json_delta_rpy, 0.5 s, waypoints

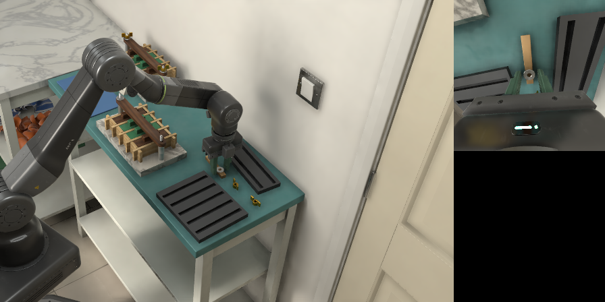R 603 -274 22, 0 0 -100, 92 -39 0, 34. Base. Camera -471 -981 1234, 63 40 -66, 59 -80 7

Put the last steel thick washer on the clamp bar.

{"arm": {"position": {"x": -0.9, "y": 0.3, "z": 2.0}, "rotation": {"roll": -0.2, "pitch": -0.3, "yaw": 0.0}, "grip": 0.17}, "base": {"forward": 0.1, "left": 0.1, "turn_left": 0.0}}
